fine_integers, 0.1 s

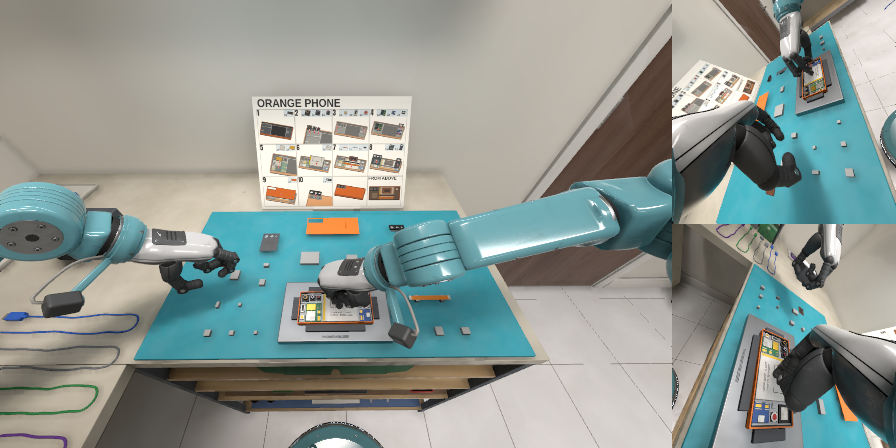R 366 -7 46, 0 1 -100, 41 91 1, 0, tips 21 44 80, 18 47 124, 6 44 75. L 384 224 94, -2 -2 -100, -52 85 -1, 13, tips 17 -27 106, 17 -67 108, 7 -43 74. Base. Head 0 46. Camera 168 0 465, 70 0 -72, 0 -100 0
36570,-724,4623,6650,30683,108,0,2077,4376,8032,1779,4669,12420,595,4371,7452,38441,22353,9361,8412,-30062,211,1299,1697,-2711,10617,1748,-6696,10752,656,-4322,7431,0,0,0,-2,8001

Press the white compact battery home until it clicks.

36572,-819,3820,6659,30692,62,0,2077,4386,7998,1725,4842,12438,589,4423,7501,38122,24366,9518,7100,-30559,54,1346,1712,-2642,10604,1747,-6709,10754,657,-4326,7391,0,2,0,1,7999
